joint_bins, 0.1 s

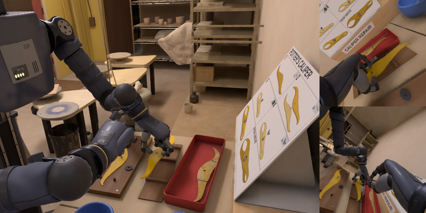R joints 42 44 -40 86 134 -69 -78, 516 -123 991, -2 70 -72, -2 72 70, 2, tips 16 35 124, 16 59 125, 7 45 62, -10 43 56, -22 42 50. L joints 28 13 -42 106 3 -90 43, 534 55 848, 1 -1 -100, -100 0 -1, 17, tips 17 -24 107, 17 -68 107, 6 -44 63, -10 -42 57, -22 -41 52. Torso joints 697. Camera 811 -613 1340, -33 85 -40, 94 35 -4

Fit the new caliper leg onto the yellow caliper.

128 128 128 127 128 128 128 1 128 128 128 128 128 128 128 128 128 128 128 128 128 128 128 122 130 124 141 124 121 133 7 128 128 128 128 128 128 128 128 128 128 128 128 128 128 128 128
